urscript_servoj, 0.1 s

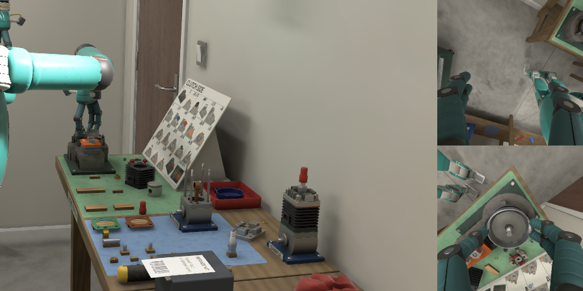R joints 93 11 -66 66 81 -93 38, 465 106 105, 3 1 -100, 83 56 3, 68, tips 0 -45 146, 12 40 147, -12 41 146. L joints 19 124 2 111 -53 90 -66, 308 407 303, 0 0 -100, 0 -100 0, 126, tips 0 75 145, 12 -74 147, -12 -74 147. Torso joints 487. Base. Camera -516 -1712 544, 63 75 -22, 77 -63 6
servoj([1.6274, 0.1930, -1.1566, 1.1520, 1.4060, -1.6305, 0.6600]) # right
rq_move(117) # right
set_thumb([0.000, -0.045, 0.146]) # right
set_index([0.012, 0.040, 0.147]) # right
set_middle([-0.012, 0.041, 0.146]) # right
servoj([0.3395, 2.1683, 0.0305, 1.9443, -0.9295, 1.5793, -1.1476]) # left
rq_move(0) # left
set_thumb([0.000, 0.075, 0.145]) # left
set_index([0.012, -0.074, 0.147]) # left
set_middle([-0.012, -0.074, 0.147]) # left
set_torso([0.487])
set_base([0.000, 0.000, 0.0000])

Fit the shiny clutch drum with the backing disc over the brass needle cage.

servoj([1.6225, 0.1910, -1.1595, 1.1510, 1.4019, -1.6266, 0.6596]) # right
rq_move(147) # right
set_thumb([0.000, -0.027, 0.144]) # right
set_index([0.012, 0.026, 0.145]) # right
set_middle([-0.012, 0.026, 0.144]) # right
set_base([0.000, 0.000, -0.0003])
